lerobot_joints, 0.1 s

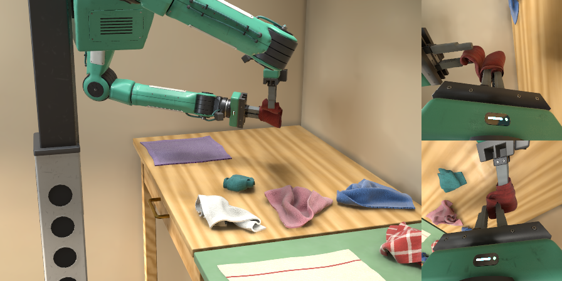R joints 63 6 -84 78 63 -88 -80, 561 70 366, -1 -2 -100, 47 88 -2, 18. L joints -7 17 -24 97 115 -3 152, 559 112 320, 88 -47 -10, 3 27 -96, 4. Torso joints 886. Base. Camera -136 -1748 846, 25 92 -30, 97 -26 0
{"right_j1.pos": 62.6, "right_j2.pos": 5.9, "right_j3.pos": -84.3, "right_j4.pos": 78.2, "right_j5.pos": 62.9, "right_j6.pos": -88.0, "right_j7.pos": -80.2, "right_grip.pos": 17, "left_j1.pos": -7.2, "left_j2.pos": 16.8, "left_j3.pos": -23.7, "left_j4.pos": 97.2, "left_j5.pos": 115.1, "left_j6.pos": -3.1, "left_j7.pos": 151.9, "left_grip.pos": 3, "t1.pos": 885.9, "forward.pos": 0.0, "left.pos": 0.0, "turn_left.pos": 0.0}

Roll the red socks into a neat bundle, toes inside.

{"right_j1.pos": 63.3, "right_j2.pos": 5.2, "right_j3.pos": -84.5, "right_j4.pos": 77.0, "right_j5.pos": 63.5, "right_j6.pos": -88.0, "right_j7.pos": -80.9, "right_grip.pos": 23, "left_j1.pos": -7.2, "left_j2.pos": 16.9, "left_j3.pos": -23.8, "left_j4.pos": 97.3, "left_j5.pos": 115.3, "left_j6.pos": -2.9, "left_j7.pos": 152.1, "left_grip.pos": 2, "t1.pos": 885.3, "forward.pos": 0.1, "left.pos": 0.0, "turn_left.pos": 0.0}
